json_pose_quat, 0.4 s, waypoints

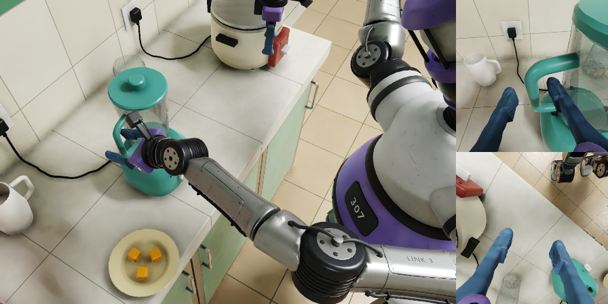R 244 -467 272, 0 0 -100, 38 93 0, 56. L 664 -235 240, 62 -64 -45, -64 -75 19, 44. Camera 566 348 948, -15 -58 -80, -97 24 0
{"right": {"position": [0.244, -0.467, 0.272], "rotation": [0.000, -0.192, -0.981, 0.000], "gripper": 0.056}, "left": {"position": [0.664, -0.235, 0.240], "rotation": [0.254, 0.815, -0.251, 0.456], "gripper": 0.044}}

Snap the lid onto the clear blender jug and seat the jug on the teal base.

{"left": {"position": [0.627, -0.175, 0.243]}}
